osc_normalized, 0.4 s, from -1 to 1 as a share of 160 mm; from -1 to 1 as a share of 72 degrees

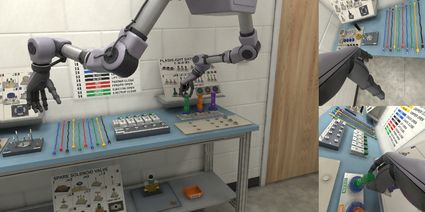R 403 -396 1009, -2 1 -100, 88 47 -1, 12, tips 14 28 124, 22 66 125, 5 44 64, -12 42 56, -27 39 53. L 492 451 1140, -37 -5 -93, -93 -7 37, 96, tips 15 12 123, 26 -105 124, 5 -106 125, -16 -106 122, -40 -102 103. Base. Camera -441 945 1402, 60 -75 -28, -79 -61 -3

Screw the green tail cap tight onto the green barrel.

[-0.017, -0.001, -0.001, -0.005, 0.002, -0.614, 1.00, 0.000, 0.000, 0.000, 0.000, 0.000, 0.000, 0.000, 0.006, -0.010, -0.001, 0.006, -0.003, -0.001, 0.005, -0.011, 0.000, 0.000, 0.000, 0.000, 0.000, 0.000, -1.00, 0.000, 0.000, 0.000, 0.000, 0.000, 0.000, 0.000, 0.000, 0.000, 0.000, 0.000, 0.000, 0.000, 0.000, 0.000, 0.000, 0.000, 0.000]
